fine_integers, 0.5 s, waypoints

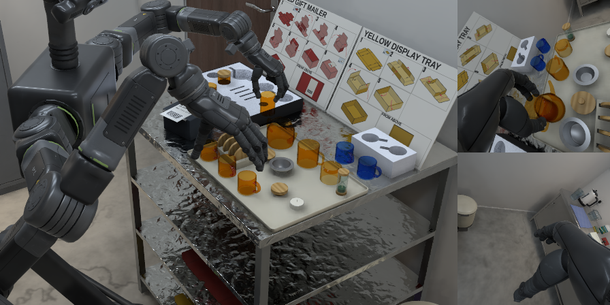R 429 -357 415, 0 0 -100, 100 0 0, 96, tips 15 -12 123, 21 106 124, 4 106 125, -13 107 122, -28 104 102. L 458 356 175, 1 0 -100, -98 18 -1, 38, tips 15 -19 124, 23 -72 125, 6 -72 125, -10 -43 56, -22 -42 51. Base. Camera 550 -1325 1036, -10 84 -53, 99 12 0
42877,-35661,41478,22215,22179,-33,9600,1493,-1202,12307,2112,10564,12424,394,10632,12533,-1255,10667,12163,-2815,10435,10223,45761,35606,17483,-20091,24102,-68,3810,1478,-1927,12442,2346,-7227,12481,582,-7248,12491,-970,-4310,5567,-2196,-4185,5054,0,0,0

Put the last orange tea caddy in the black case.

42780,-35631,41523,22208,22165,-33,9600,1492,-1200,12307,2112,10562,12425,393,10631,12533,-1256,10666,12164,-2816,10434,10224,36158,52869,17532,-21429,23053,0,2346,1533,-3233,12237,2265,-6600,12352,583,-6603,12313,-979,-4338,5554,-2163,-4189,5044,5,4,-4
